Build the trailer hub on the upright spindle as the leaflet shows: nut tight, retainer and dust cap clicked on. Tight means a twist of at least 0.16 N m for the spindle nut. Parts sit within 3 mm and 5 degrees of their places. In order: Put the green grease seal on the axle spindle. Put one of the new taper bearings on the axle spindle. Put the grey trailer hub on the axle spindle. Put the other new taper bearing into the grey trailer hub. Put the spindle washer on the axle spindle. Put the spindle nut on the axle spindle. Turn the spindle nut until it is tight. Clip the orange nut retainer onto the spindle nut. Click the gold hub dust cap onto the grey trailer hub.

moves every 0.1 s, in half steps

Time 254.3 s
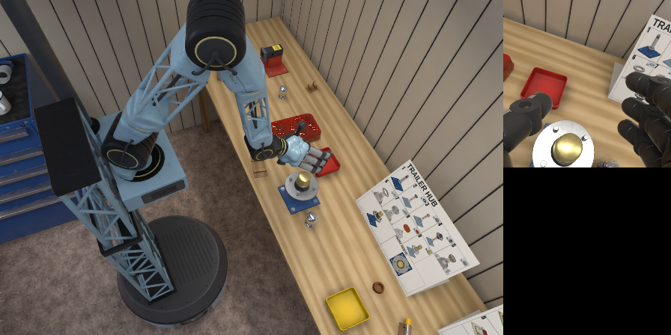C557 R565759436575558531551478417076t500450675i530549678m500549679r470548678e487608400

hold
hold
hold
hold
hold
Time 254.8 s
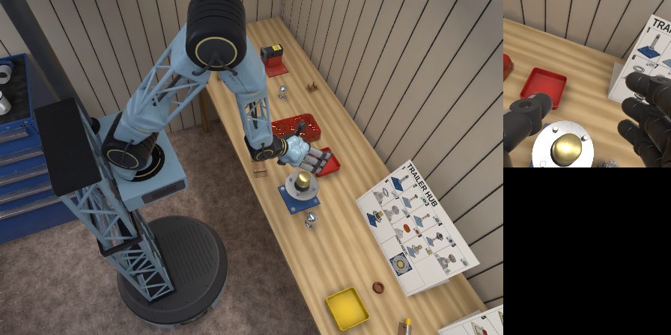C557 R566759436575558531551478417076t500450675i530549678m500549679r470548678e487608400

hold
hold
hold
hold
hold
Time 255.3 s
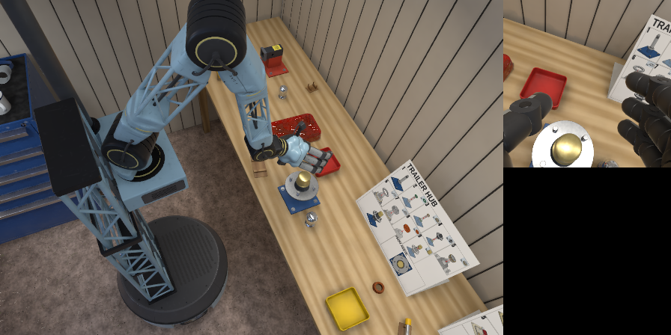C557 R566759436575558531551478417076t500450675i530549678m500549679r470548678e487608400

done
